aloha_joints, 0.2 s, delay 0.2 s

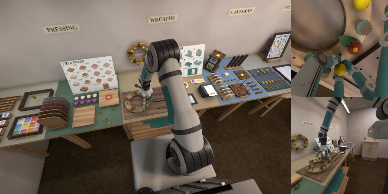R joints -8 52 102 -8 28 114, 570 54 66, -1 -7 -100, -15 -99 7, 5, tips 0 -9 146, 106 -35 135, 7 8 146, -7 8 146, -105 -34 136. Torso joints 858. Base. Camera 13 174 942, 55 -11 -83, -19 -98 0
[-0.136, 0.901, 1.780, -0.147, 0.483, 1.988, 0.03, 0.000, -0.009, 0.146, 0.106, -0.035, 0.135, 0.007, 0.008, 0.146, -0.007, 0.008, 0.146, -0.105, -0.034, 0.136, 0.858, 0.000, 0.000, 0.000]

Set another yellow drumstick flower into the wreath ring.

[-0.134, 0.933, 1.765, -0.151, 0.466, 1.991, 0.01, 0.000, -0.009, 0.145, 0.106, -0.034, 0.135, 0.005, 0.007, 0.145, -0.006, 0.008, 0.145, -0.109, -0.035, 0.133, 0.858, 0.000, 0.000, 0.000]
